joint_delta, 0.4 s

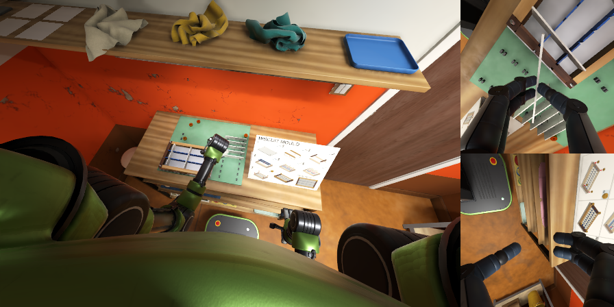R joints 1 -49 140 0 -109 -1, 186 -223 971, 38 0 -93, 93 -1 38, 45, tips 0 -32 130, 12 31 130, -12 30 130. L joints -15 -2 102 -30 -77 -125, 486 164 930, -3 -3 -100, 78 63 -4, 0, tips 0 7 145, 12 -8 146, -12 -8 146. Torso joints 768. Base. Camera 93 11 1754, 45 8 -89, 18 -98 0

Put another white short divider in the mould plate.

R500500500500500501500t500500499i500500500m500500500 L629526462448321771500t500490495i500508496m500508496 B500500500
